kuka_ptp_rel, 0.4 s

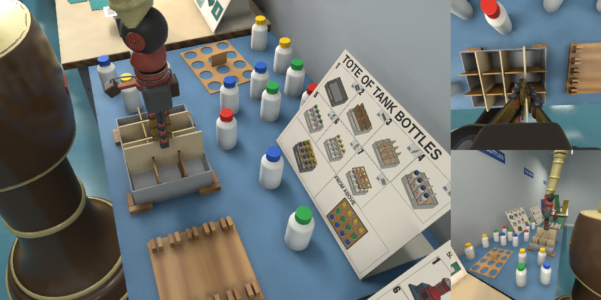R joints 34 22 41 105 -1 12 -33, 388 -246 144, -1 0 -100, -2 -100 0, 3. Torso joints 375. Base. Camera 322 -855 777, 22 63 -75, 94 -34 0

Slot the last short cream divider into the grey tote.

PTP_REL {A1 0.07, A2 0.71, A3 0.68, A4 -0.25, A5 0.72, A6 -1.67, A7 -0.77}
GRIP(0.0)
